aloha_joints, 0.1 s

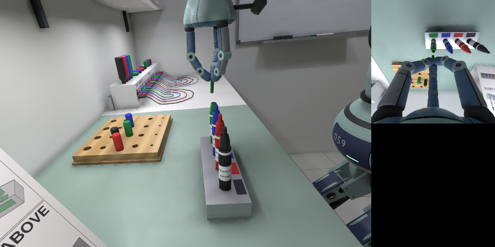R joints -14 11 98 -3 62 -45, 439 105 199, -1 0 -100, 50 86 -1, 0, tips 0 -7 146, 9 5 146, -6 3 146. Torso joints 202. Base. Camera 475 514 277, 6 -91 -41, -100 -3 -9
[-0.238, 0.188, 1.707, -0.051, 1.080, -0.785, 0.00, 0.000, -0.007, 0.146, 0.009, 0.005, 0.146, -0.006, 0.003, 0.146, 0.202, 0.000, 0.000, 0.000]

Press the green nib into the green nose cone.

[-0.243, 0.187, 1.711, -0.048, 1.082, -0.783, 0.00, 0.000, 0.000, 0.142, -0.001, 0.000, 0.140, 0.004, -0.002, 0.140, 0.202, 0.000, 0.000, 0.000]
